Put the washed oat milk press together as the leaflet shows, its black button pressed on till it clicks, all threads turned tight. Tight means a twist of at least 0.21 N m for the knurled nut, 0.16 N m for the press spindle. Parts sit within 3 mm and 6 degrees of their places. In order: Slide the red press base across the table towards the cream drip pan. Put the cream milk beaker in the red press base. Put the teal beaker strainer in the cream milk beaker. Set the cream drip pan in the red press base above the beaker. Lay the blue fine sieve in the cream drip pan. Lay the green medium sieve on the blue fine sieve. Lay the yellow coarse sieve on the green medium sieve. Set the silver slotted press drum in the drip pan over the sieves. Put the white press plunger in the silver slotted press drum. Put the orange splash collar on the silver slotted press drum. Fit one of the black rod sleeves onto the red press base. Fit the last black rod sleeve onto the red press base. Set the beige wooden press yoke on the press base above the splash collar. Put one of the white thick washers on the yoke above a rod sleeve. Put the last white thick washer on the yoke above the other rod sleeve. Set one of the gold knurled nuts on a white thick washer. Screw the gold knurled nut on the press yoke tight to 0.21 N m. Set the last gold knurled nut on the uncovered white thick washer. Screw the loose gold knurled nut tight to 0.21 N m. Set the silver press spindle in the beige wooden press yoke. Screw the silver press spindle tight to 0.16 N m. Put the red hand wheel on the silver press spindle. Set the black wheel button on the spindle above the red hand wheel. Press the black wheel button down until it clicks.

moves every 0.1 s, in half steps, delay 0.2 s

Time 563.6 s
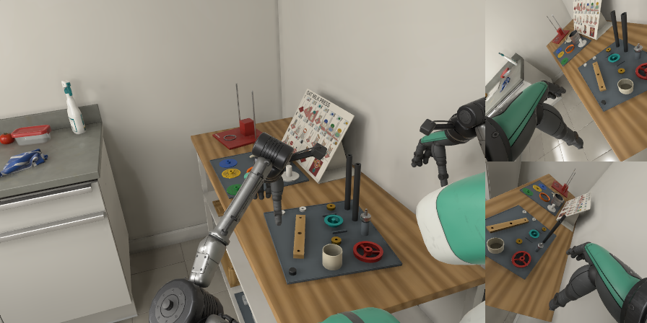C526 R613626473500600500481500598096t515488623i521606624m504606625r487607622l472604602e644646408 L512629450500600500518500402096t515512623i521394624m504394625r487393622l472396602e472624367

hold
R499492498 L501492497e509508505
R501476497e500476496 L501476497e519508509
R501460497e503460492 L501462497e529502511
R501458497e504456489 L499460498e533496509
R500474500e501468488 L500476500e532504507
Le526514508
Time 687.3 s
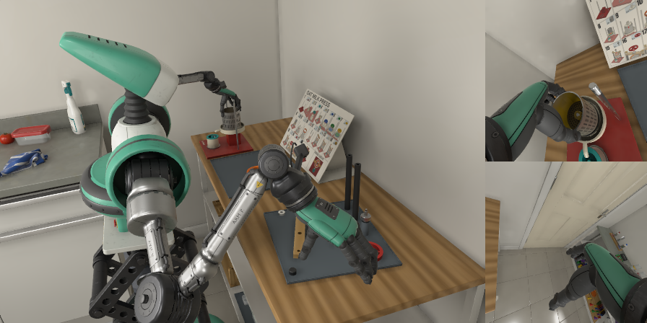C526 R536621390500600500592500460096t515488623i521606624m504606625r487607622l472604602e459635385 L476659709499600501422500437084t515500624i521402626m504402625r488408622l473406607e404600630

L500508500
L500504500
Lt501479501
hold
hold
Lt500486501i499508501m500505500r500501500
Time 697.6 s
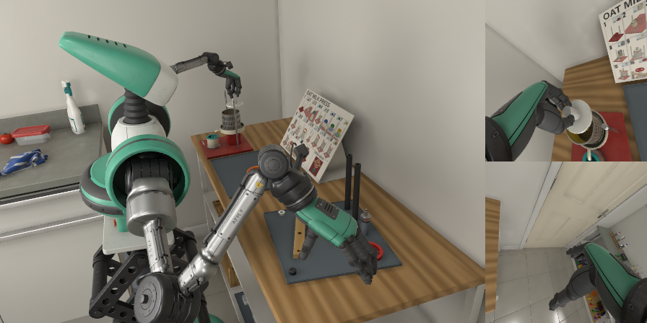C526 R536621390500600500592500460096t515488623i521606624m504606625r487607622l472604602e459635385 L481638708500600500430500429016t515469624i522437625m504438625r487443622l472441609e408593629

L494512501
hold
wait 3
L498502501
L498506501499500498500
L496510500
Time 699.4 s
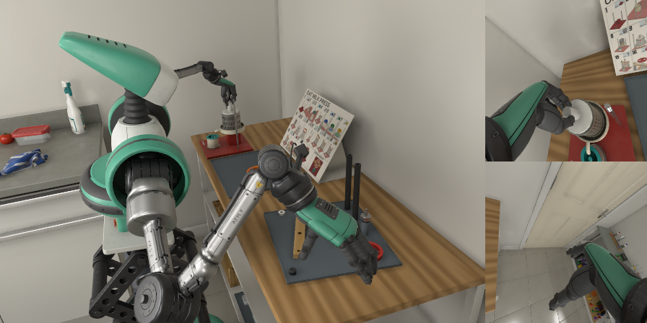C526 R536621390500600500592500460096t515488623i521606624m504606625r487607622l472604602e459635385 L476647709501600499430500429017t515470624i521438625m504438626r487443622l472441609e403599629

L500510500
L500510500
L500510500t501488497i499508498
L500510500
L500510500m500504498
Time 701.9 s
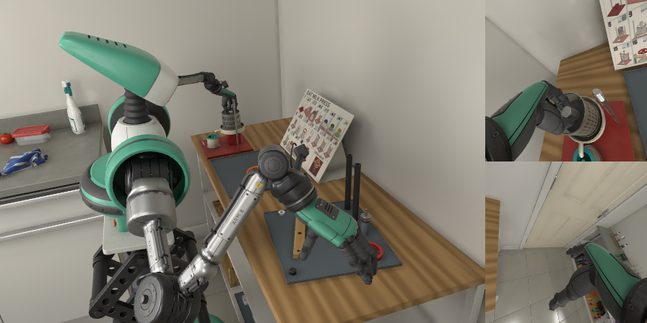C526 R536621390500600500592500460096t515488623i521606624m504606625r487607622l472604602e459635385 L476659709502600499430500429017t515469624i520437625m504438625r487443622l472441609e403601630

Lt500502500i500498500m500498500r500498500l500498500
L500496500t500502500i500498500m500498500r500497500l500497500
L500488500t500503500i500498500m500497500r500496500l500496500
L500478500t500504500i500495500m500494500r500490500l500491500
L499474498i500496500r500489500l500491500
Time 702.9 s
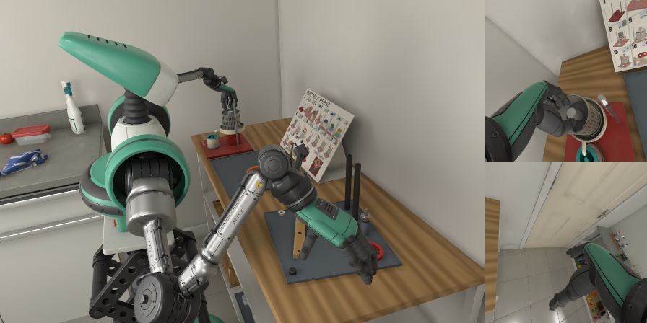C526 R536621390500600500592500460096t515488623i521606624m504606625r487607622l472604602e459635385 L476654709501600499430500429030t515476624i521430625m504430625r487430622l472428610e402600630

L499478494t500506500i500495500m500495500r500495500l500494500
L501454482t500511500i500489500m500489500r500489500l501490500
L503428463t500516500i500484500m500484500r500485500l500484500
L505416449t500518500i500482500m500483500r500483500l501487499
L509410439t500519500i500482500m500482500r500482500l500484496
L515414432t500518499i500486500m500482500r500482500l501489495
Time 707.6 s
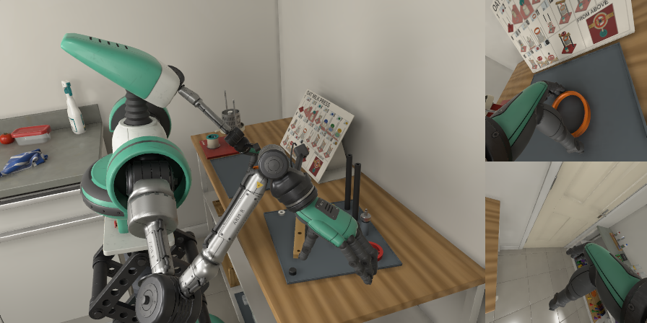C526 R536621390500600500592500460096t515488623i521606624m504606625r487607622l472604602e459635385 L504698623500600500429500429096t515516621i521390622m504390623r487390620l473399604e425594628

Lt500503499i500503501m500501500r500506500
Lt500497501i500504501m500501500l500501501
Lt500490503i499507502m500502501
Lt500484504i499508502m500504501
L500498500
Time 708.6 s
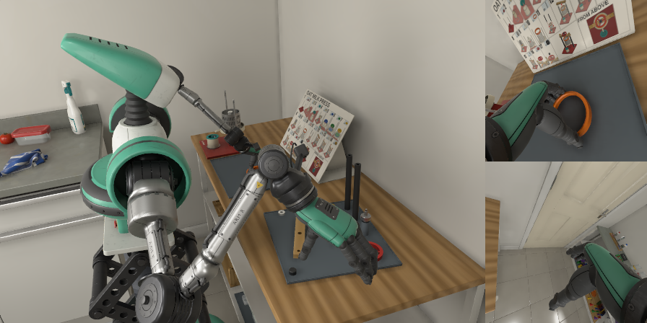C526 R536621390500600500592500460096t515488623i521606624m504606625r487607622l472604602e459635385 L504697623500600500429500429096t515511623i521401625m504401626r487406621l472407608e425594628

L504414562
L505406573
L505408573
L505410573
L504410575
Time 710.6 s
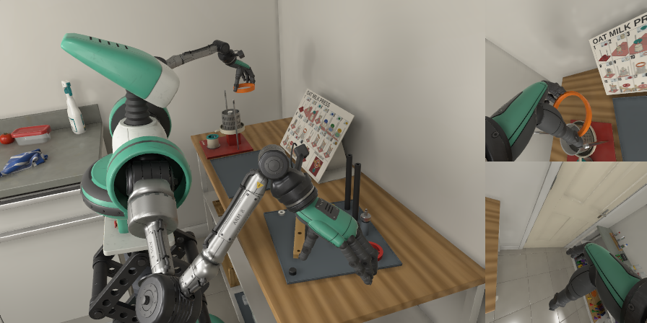C526 R536621390500600500592500460096t515488623i521606624m504606625r487607622l472604602e459635385 L494625700500600500429500429095t515511623i521401625m504401625r487407621l472407608e414585627

L442582522500498500500
L461580511
L476568505
L489550501
L496532500
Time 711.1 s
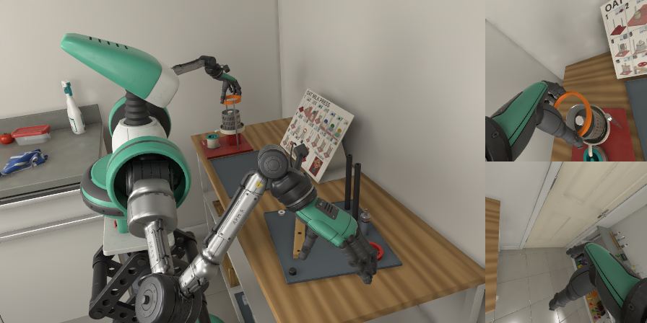C526 R536620390500600500592500460096t515488623i521606624m504606625r487607622l472604602e459635385 L478644709500600500430500429095t515511623i521401625m504401625r487407621l472407608e405596629

L497516499
hold
hold
hold
hold
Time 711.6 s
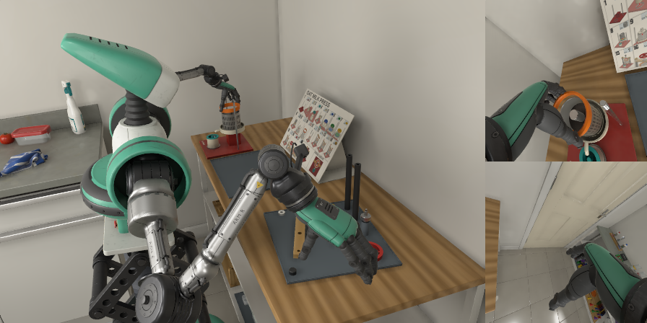C526 R536621390500600500592500460096t515488623i521606624m504606625r487607622l472604602e459635385 L476651709500600500430500429095t515511623i521401625m504401625r487407621l472407608e403599629

L503500501
L503504503502500504500i499511502r501502500
L503506503
L503508501500500504500
L501508502
L501506502501500502500
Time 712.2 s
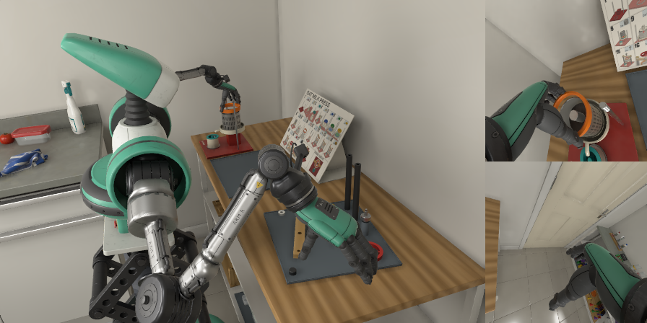C526 R536621390500600500592500460096t515488623i521606624m504606625r487607622l472604602e459635385 L477652709498600501430499429095t515511623i521401625m504401625r488407621l472407608e404598629

L501508502
L500510500
L498510501
L498510501
L500512500
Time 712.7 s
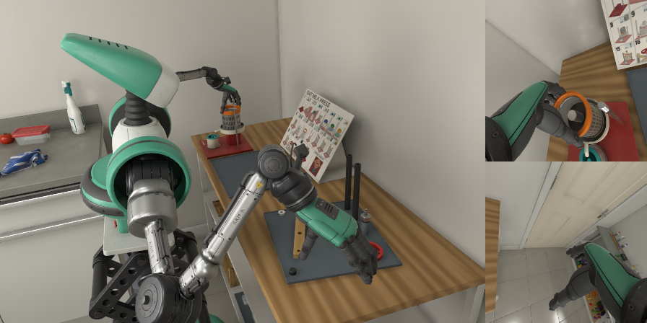C526 R536621390500600500592500460096t515488623i521606624m504606625r487607622l472604602e459635385 L477655710497600501430498429096t515511623i521401625m504401625r488407621l472407608e406597630

L500512500
L500508500
hold
hold
hold
L500502500t500491503i500505501m500503500r500501500
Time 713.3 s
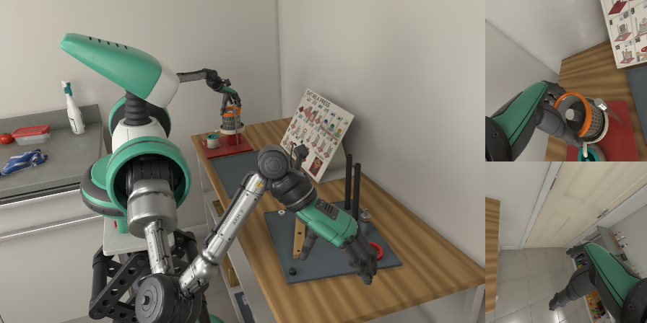C526 R536621390500600500592500460096t515488623i521606624m504606625r487607622l472604602e459635385 L477657710497600501430498429096t515512623i521401625m504401625r488407621l472407608e406598630

L500500500t500499500i500499500m500500501r500499500
L500498500t500501500m500499500l500499500
Lt500501500i500498500m500498500r500498500
L500490500t500502499i500498500m500498499r500497500l500498499
L500480500t500502499i500497500m500497500r500497500l500497499
L500474500t500506496i500491497m500491498r500489500l500491496
L499474498t500504498r500485498l500492496
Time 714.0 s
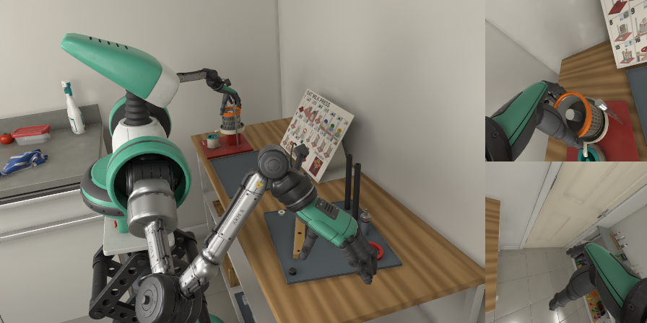C526 R536621390500600500592500460096t515488623i521606624m504606625r487607622l472604602e459635385 L477656710497600501430498429096t515513623i521398625m504399625r487405621l472406608e406598630

L500484500t500501499r500488498l500489494
L500494500i500499499
hold
Ll499496497
Ll499497498
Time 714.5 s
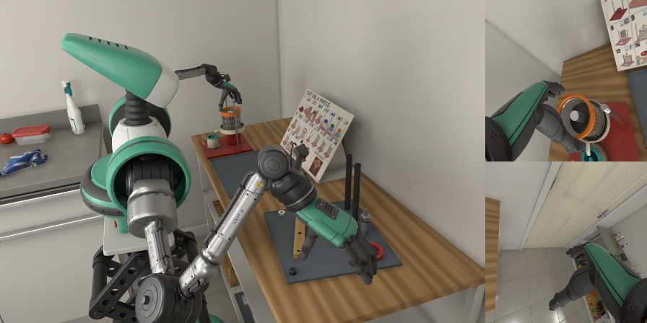C526 R536621390500600500592500460096t515488623i521606624m504606625r487607622l472604602e459635385 L477651710497600501430499429096t515517620i521390622m504390624r487390620l473396602e406597629

Lt500499501i500500501r500501500l499497498
Lt500498501i501502501m501501500r500522502l500506503
Lt500497502i502503502m502502501r501555488l502534506
Lt500496502i502504502m502503502r502564463l507564487
Lr502546448l507560459
Lm501502501r502518458l506532453
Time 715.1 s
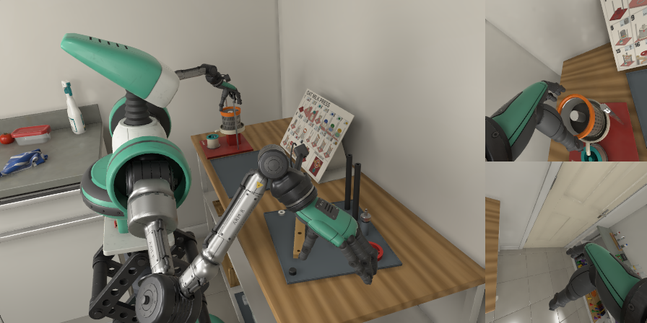C526 R536621390500600500592500460096t515488623i521606624m504606625r487607622l472604602e459635385 L477652710497600501430498429096t515515622i522392623m505391624r487414621l473403606e406597629

Ll502505472
Ll500500493
L500494500t500497501i500503501m500503500l500500497
L506474499500502500500t500492501i500508501m500508500r500500499
L516450497500504500500t500489501i500511501m500512500
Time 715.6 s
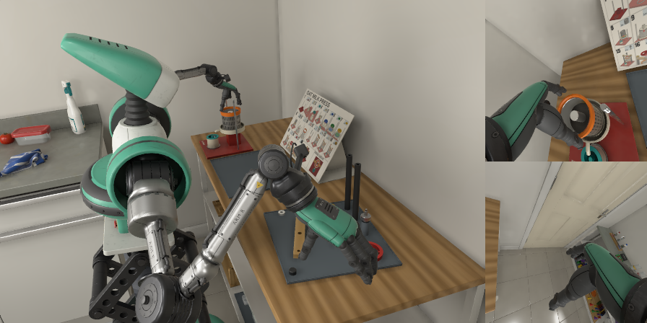C526 R536621390500600500592500460096t515488623i521606624m504606625r487607622l472604602e459635385 L477652710497600501430498429096t515512623i523394624m506394625r490460567l479461562e406597629

L535426490500506500500t500489500i500512500m500512500
L553414480500510500500t500488500i500511500m500512500
L567416463500510500500t500488500i500511500m500512500
L570428446500510500500t500486500i500512500m500512500
L567444430499510498500t500488500i500511500m500512500
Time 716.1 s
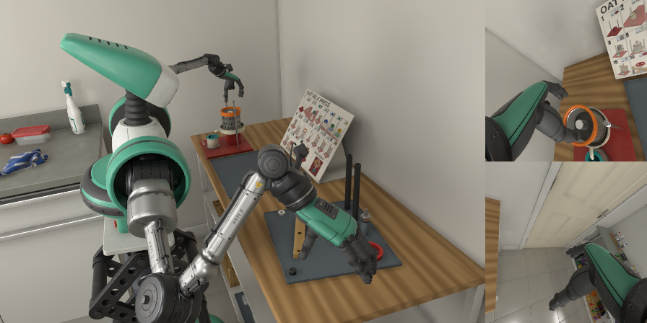C526 R536620390500600500592500460096t515488623i521606624m504606625r487607622l472604602e459635385 L483638708497600501427498432075t515498624i523409625m506408625r490460566l478461560e411591628

L561458417499510498500t500489500i500511500m500512500
L557470408500510500500t500499500i500501500m500502500
L552480403500510500500t500494499i500503499m500503499r500500498l501499498
L550488398499510498500t500499500i500503500m500502500r500501500l501500500
L547494397499510498500t500497500r500500501
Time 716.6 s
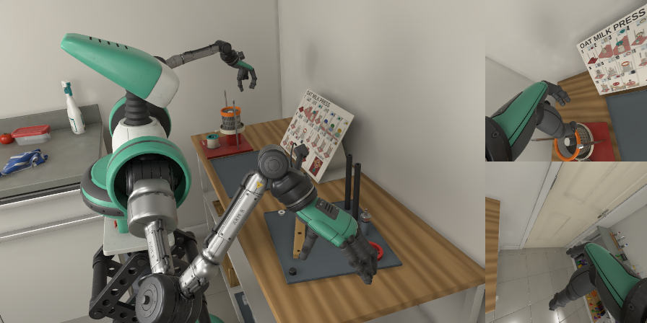C526 R536621390500600500592500460096t515488623i521606624m504606625r487607622l472604602e459635385 L500625690497600501421499438042t515482624i523425626m506425625r490460566l478461560e413583626

L547496397500510500500t500498500i500501500r500500501
L547498397500510500500t501491499i500504499m500504499r500499498l500499498
L546502395497510499500t500499500i500501500m500501500r500499500l500499500
L547504397497512499500t500495499i500504499m500503499r500500499l500500499
L549506396498512501500t499504501i500498501m500498501r500500501l500500501
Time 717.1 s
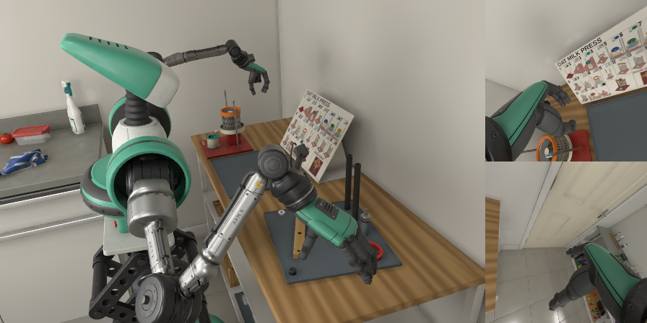C526 R536621390500600500592500460096t515488623i521606624m504606625r487607622l472604602e459635385 L513623663498600502416500445035t515478624i523428625m506428625r490460566l479461560e412579625

L550508398500510500500
L552508397499510498500
L552510397499510498500
L552510399497510499500
L553510401497510499500
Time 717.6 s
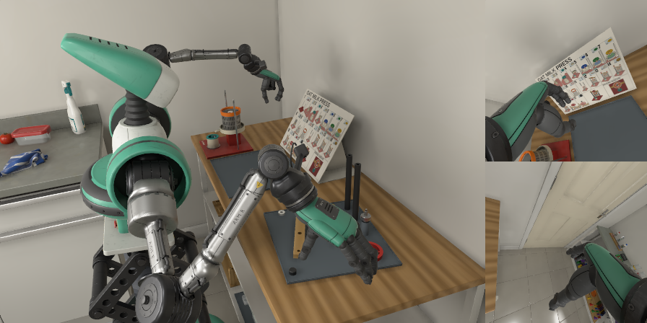C526 R536621390500600500592500460096t515488623i521606624m504606625r487607622l472604602e459635385 L525624637498600502411500454036t515478625i523428626m506428626r490459566l479461560e419572621

L556510402499510498500
L556512402499510498500e561492474
L558512401499510498500e563514484
L559512403499510498500e567530489
L559512404500510500500e569532483
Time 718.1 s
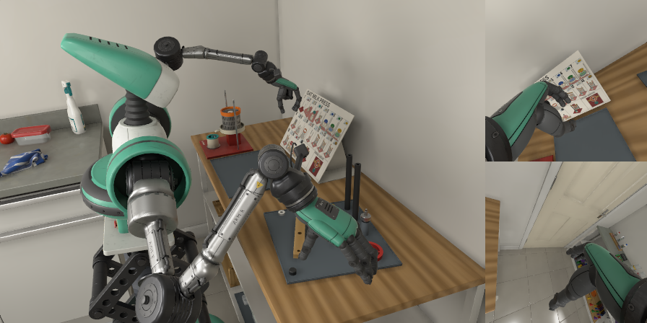C526 R536621390500600500592500460096t515488623i521606624m504606625r487607622l472604602e459635385 L539627611499600501408500462036t515479625i523428626m506427626r490459566l479461560e434566613

L558512407498510501500e571524472
L556512410497510499500e566522467
L552512417499510498500e563542475
L539508440e548550489
L517504475499502498500
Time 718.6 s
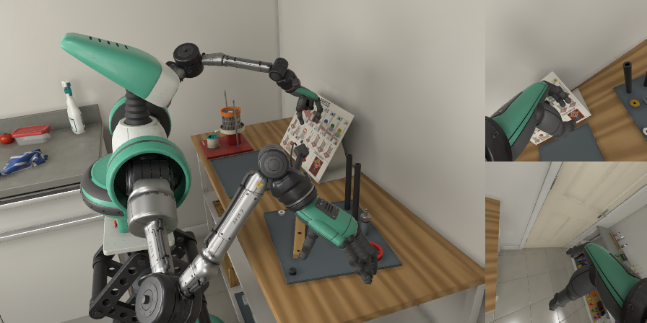C526 R536621390500600500592500460096t515488623i521606624m504606625r487607622l472604602e459635385 L555631586499600501405499470036t515479625i523428626m506427626r490459566l479461560e452572608

hold
hold
hold
hold
L514504478500504500500e521548503
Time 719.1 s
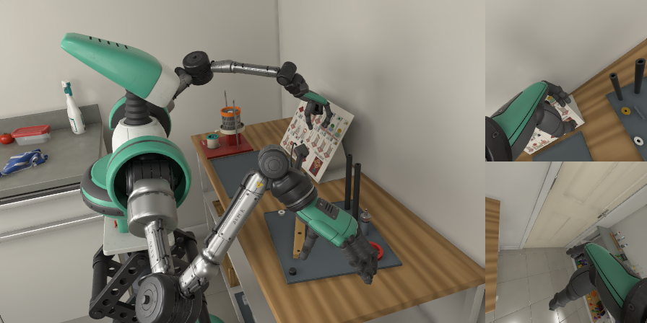C526 R536621390500600500592500460096t515488623i521606624m504606625r487607622l472604602e459635385 L560632579500600501404500473036t515479625i523428626m506427626r490459566l479461560e458579606

Re500502500 L519506474e530574504
Le523556503
hold
hold
L497498499
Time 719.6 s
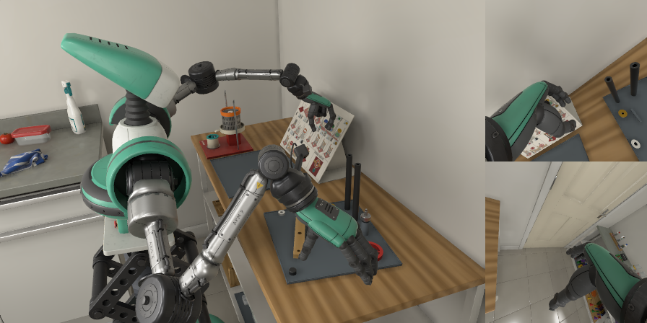C526 R537621390500600500592500460096t515488623i521606624m504606625r487607622l472604602e459635385 L562632575500600501403500474036t515479625i523428626m506427626r490459566l479461560e462588607

hold
hold
L499492507500498500500e499490498
L499482516500496500500e491478500
L496482539498490501500e484470503
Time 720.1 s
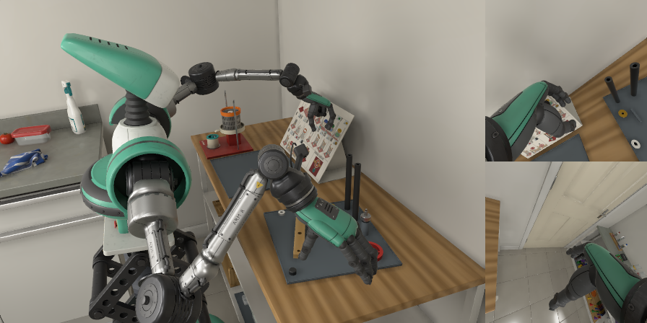C526 R536621390500600500592500460096t515488623i521606624m504606625r487607622l472604602e459635385 L562632575500600501403500474036t515479625i523428626m506427626r490459566l479461560e462589607

L494490564498484501500e477472508
L491506577500480500500
L494512573500482500500
L497512556500488500500e485498511
L498510538500492500500e491492504
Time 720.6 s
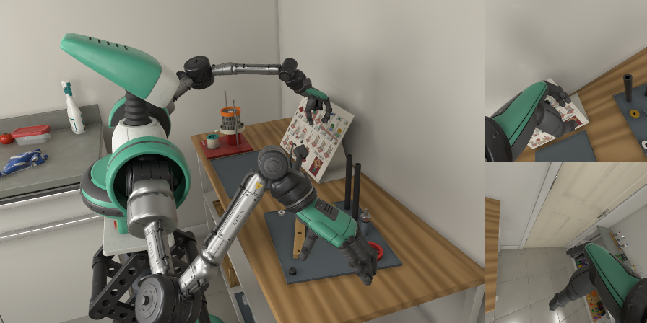C526 R536621390500600500592500460096t515488623i521606624m504606625r487607622l472604602e459635385 L561630587500600500407500464036t515479625i523428626m506427626r490459566l479461560e458583608

L498504519e494490501
hold
hold
hold
hold
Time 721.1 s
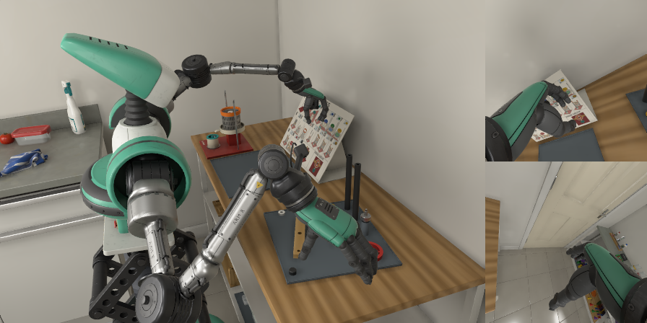C526 R536621390500600500592500460096t515488623i521606624m504606625r487607622l472604602e459635385 L560632596500600500409500458036t515479625i523428626m506427626r490459566l479461560e456582610

B500494500
B500485500
B501474500
B502466500
B502457499
B502451499
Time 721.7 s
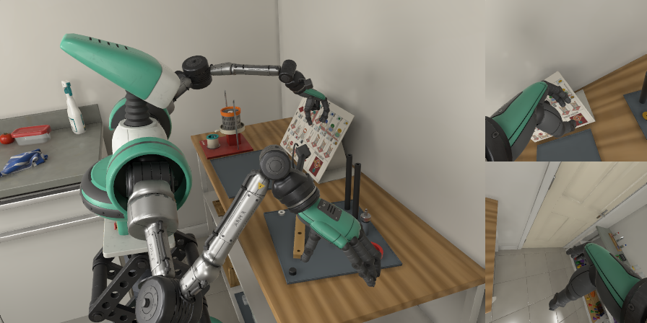C526 R537620386500600499592500460096t515488623i521606624m504606625r487607622l472604602e461635380 L561633592500600500409500459036t515479625i523428626m506427626r490459566l479461560e457582605

B502446499
B502443500
B502441500
B502441500
B502443499
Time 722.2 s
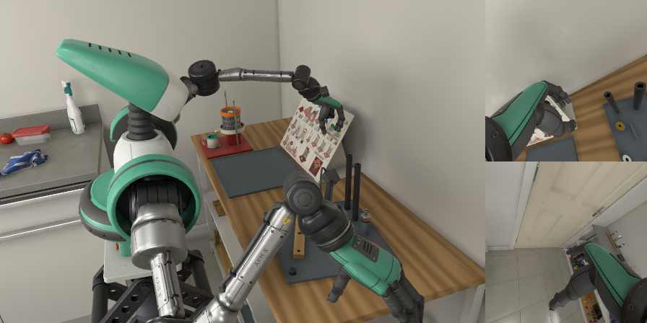C526 R546620361500600500592500460096t515488623i521606624m504606625r487607622l472604602e469635356 L570632566500600500409500459036t515479625i523428626m506427626r490459566l479461560e466582580

B502446499
B502452499
B501458500
B501466500
B501475500
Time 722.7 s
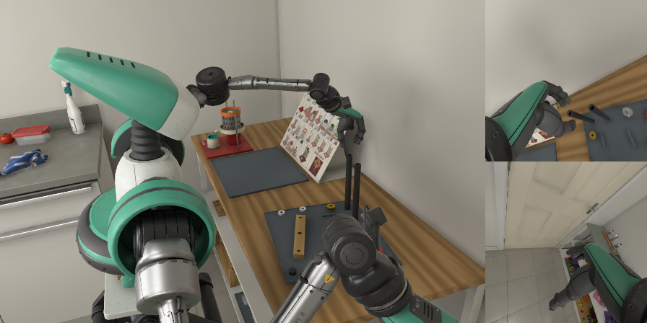C526 R555621332500600500591500460096t515488623i521606624m504606625r487607622l472604602e478635329 L579632538500600500409500459036t515479625i523428626m506427626r490459566l479461560e475582553

B501485500
hold
hold
hold
hold
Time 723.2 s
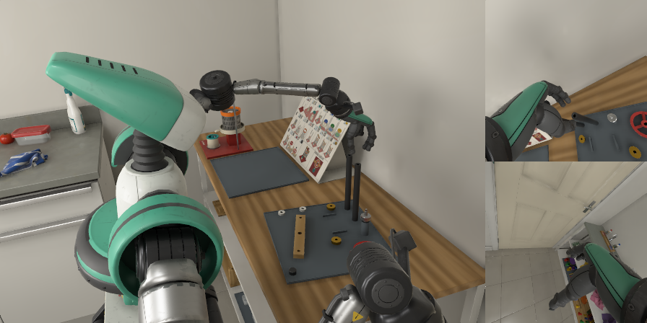C526 R558621321500600500592500460096t515488623i521606624m504606625r487607622l472604602e481635318 L583632527500600501409500459036t515479625i523428626m506427626r490459566l479461560e478582542

hold
hold
hold
hold
L498488514500498500500
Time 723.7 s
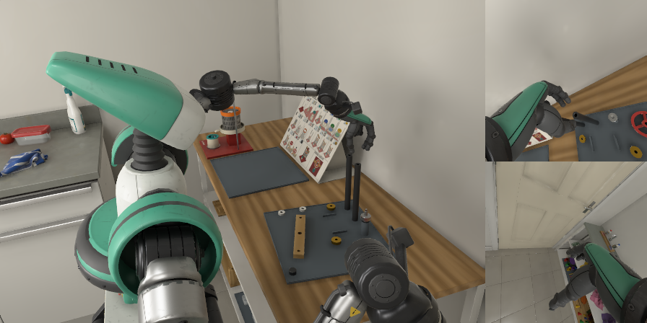C526 R558621322500600500591500460096t515488623i521606624m504606625r487607622l472604602e481635318 L583632528500600500409500459036t515479625i523428626m506427626r490459566l479461560e478582542

L497480528500494500500
L495488555500488500500
L492510579500482500500
L492530587500480500500
L493540576499482498500
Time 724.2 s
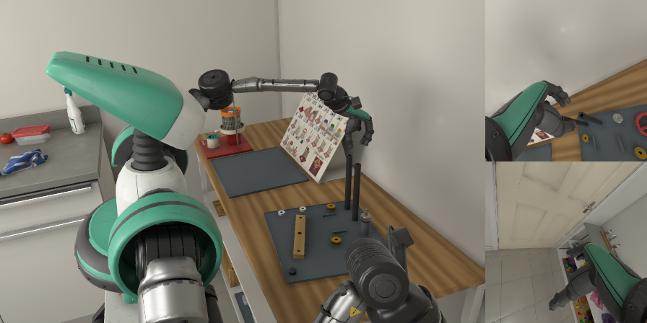C526 R558621322500600500591500460096t515488623i521606624m504606625r487607622l472604602e481635318 L582630533500600500411500455036t515479625i523428626m506427626r490459566l479461560e477582543

L496538548
L496530524500494500500
L499514507
hold
hold
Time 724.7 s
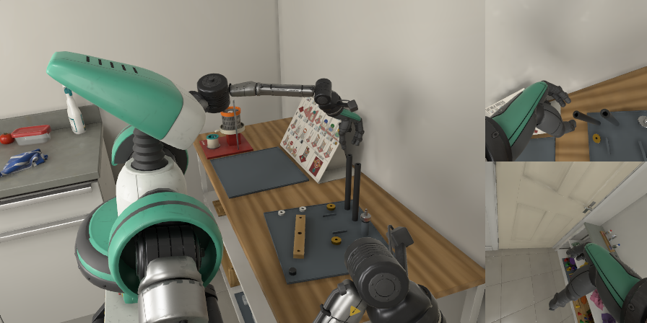C526 R558621322500600500591500460096t515488623i521606624m504606625r487607622l472604602e481635318 L581638549500600499417500445036t515479625i523428626m506427626r490459566l479461560e475586546

hold
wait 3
L501500497
hold
hold
hold
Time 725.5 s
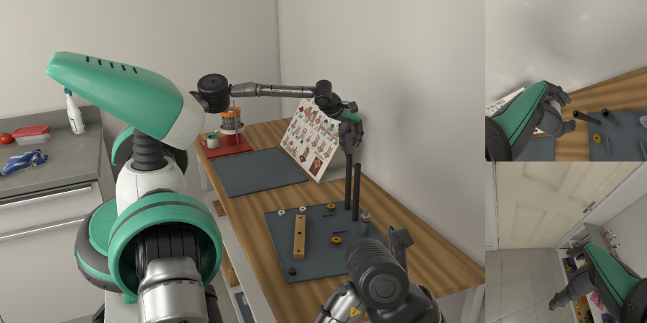C526 R558621322500600500591500460096t515488623i521606624m504606625r487607622l472604602e481635318 L581639549500600500417500444036t515479625i523428626m506427626r490459566l479461560e475586546

L499516498
L500534496
L500546496e505504497
L502544499502500499500
L500532500
L498520501
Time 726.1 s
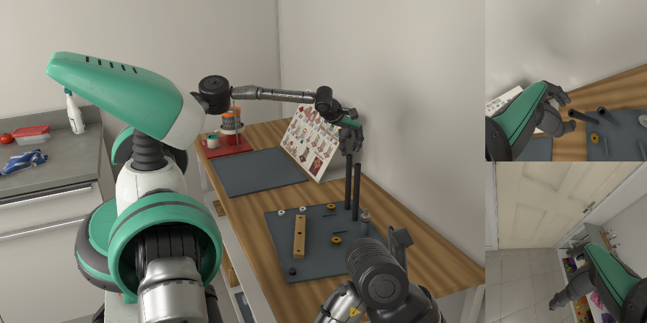C526 R558621322500600500591500460096t515488623i521606624m504606625r487607622l472604602e481635318 L581645548500600500417500444036t515479625i523428626m506427626r490459566l479461560e476587546

L498508501
hold
hold
L499502503t500496500i500504500m500504500
L498502505t500494500i500507500m500506500
Lt500494500
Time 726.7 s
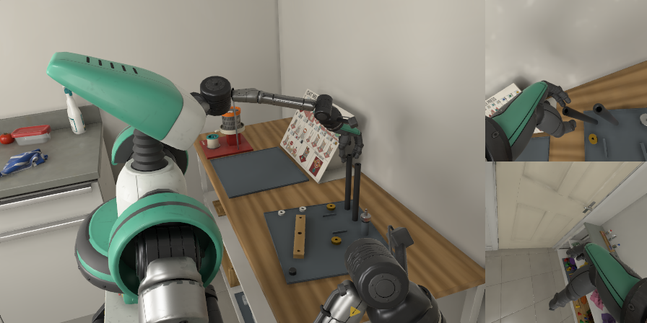C526 R558621322500600500591500460096t515488623i521606624m504606625r487607622l472604602e481635318 L581650549500600500417501444036t515479625i523428626m506427626r490459566l479461560e476588546

Lt500494500i500507500m500506500
L500500500t500495500i500507500m500506500
Lt500495500i500507500m500506500
Lt500495499i500507499m500506499
Lt500500499i500502499m500506499
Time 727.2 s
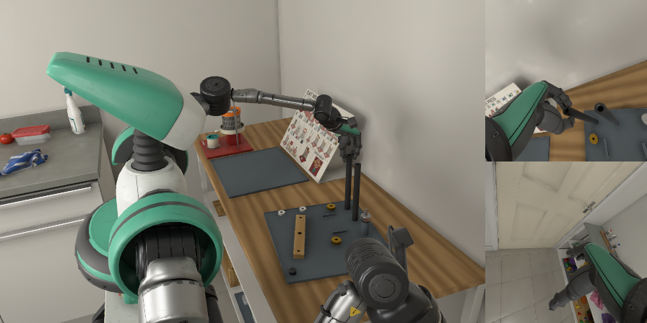C526 R558621322500600500591500460096t515488623i521606624m504606625r487607622l472604602e481635318 L581650549500600500417501444020t515471625i523437626m506436626r490459566l479461560e476588546

Lm500506499
L500498500t501500500m500505500
L500496500t501495499i500503499m500500499
L500490500t501488497i499506498m500501498r500500498l500500498
L499470498t501485496i499507498m500503498r500500497
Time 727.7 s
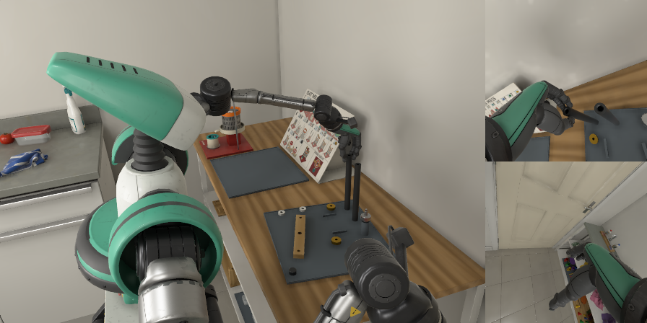C526 R558621322500600500591500460096t515488623i521606624m504606625r487607622l472604602e481635318 L581650549500600500417500444015t515471624i524440625m506444625r490459566l479461560e476588546

L496446502t501485496i499508498m500505498l501500497
L485426516r500500497
L467416533m499506497r500500497l501499498
L449420552t502485496i498509497m499507497l500500498
L437432569t503483494i497510496m499508496r500500497l500500498
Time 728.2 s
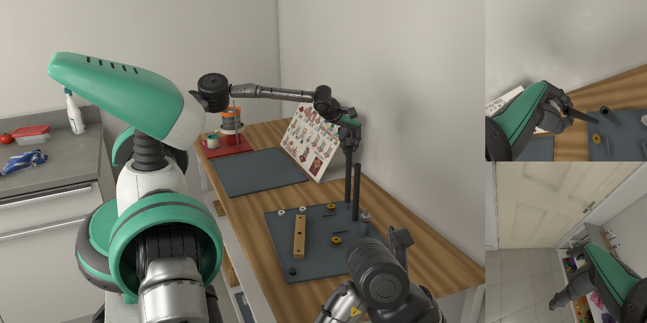C526 R558621322500600500591500460096t515488623i521606624m504606625r487607622l472604602e481635318 L580641550500600501417501444012t514468624i525441626m506443625r490459563l479460557e474584546

L430444577499502503500t503482494i497511496m500508496l500500498
L428448577r500499497l500499498
L428448577l500499498
L427448576500500500500l500499498
L427448576r499499498l500499498e444514521
